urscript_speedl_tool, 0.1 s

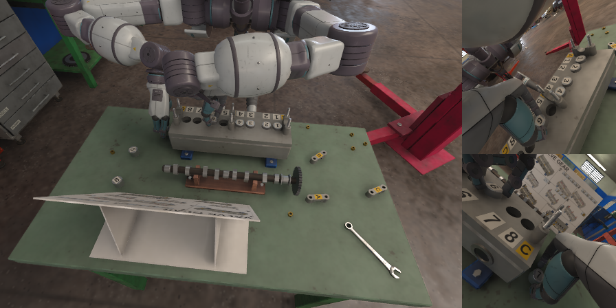R -233 622 600, -9 100 1, 1 1 -100, 24, tips 22 27 153, 22 89 155, 9 54 92. L -46 526 565, -8 100 5, -53 0 -85, 13, tips 22 -34 153, 23 -81 155, 9 -55 79. Base. Camera 651, 2 79 61, 100 -3 0

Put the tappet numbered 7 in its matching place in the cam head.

speedl(in_tool([0.000, 0.000, 0.000, 0.00, 0.00, 0.00]), a=5) # right
rq_move(229) # right
set_thumb([0.001, 0.030, 0.000]) # right
set_index([0.000, 0.000, 0.000]) # right
set_middle([0.000, 0.000, 0.000]) # right
speedl(in_tool([0.000, 0.000, 0.000, 0.00, 0.00, 0.00]), a=5) # left
rq_move(225) # left
set_thumb([0.000, 0.000, 0.000]) # left
set_index([0.000, -0.010, 0.000]) # left
set_middle([0.000, 0.000, 0.000]) # left
set_base([0.000, 0.000, 0.00])
